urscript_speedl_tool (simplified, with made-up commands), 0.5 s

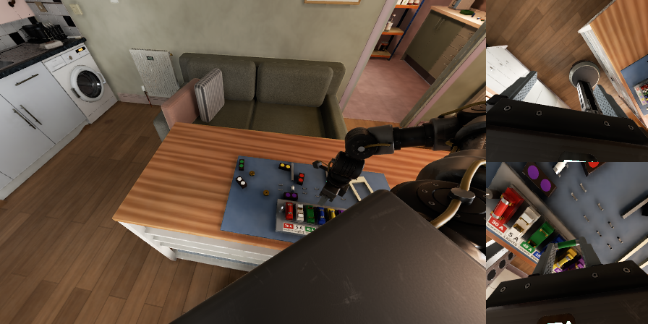R 325 639 351, 0 100 0, 62 0 78, 46. L -577 172 79, 0 100 0, 88 0 48, 110. Base. Head -29 50. Camera 740, 0 76 65, 100 0 0

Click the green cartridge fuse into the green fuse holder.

right: speedl(in_tool([0.016, -0.079, -0.006, -0.01, 0.00, -0.69]), a=5)
right: rq_move(172)
left: speedl(in_tool([0.000, 0.000, 0.000, 0.00, 0.00, 0.00]), a=5)
left: rq_move(0)
set_base([0.000, 0.000, 0.000])
set_head([0.00, 0.00])
